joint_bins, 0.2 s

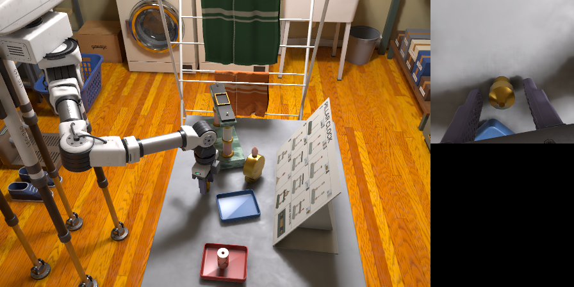R joints 58 86 -99 101 -96 82 -130, 742 -66 28, 0 0 -100, 11 99 0, 50. Torso joints 656. Camera 1057 -924 1005, -23 72 -66, 96 29 -2

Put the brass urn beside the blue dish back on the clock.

128 126 125 127 126 126 128 115 128
